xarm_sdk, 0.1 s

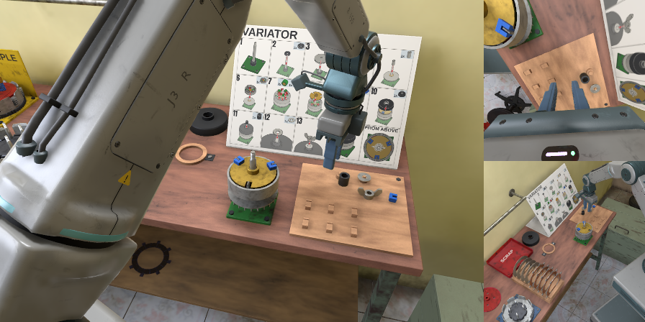R 640 -33 104, -1 0 -100, 100 7 -1, 26. Camera 72 -212 578, 63 44 -64, 56 -83 -2
arm.set_servo_cartesian([639.6, -32.9, 103.6, -179.6, -0.2, 93.8])
arm.set_gripper_position(202)

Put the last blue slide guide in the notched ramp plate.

arm.set_servo_cartesian([661.4, -86.7, 86.1, -179.8, 0.1, 98.6])
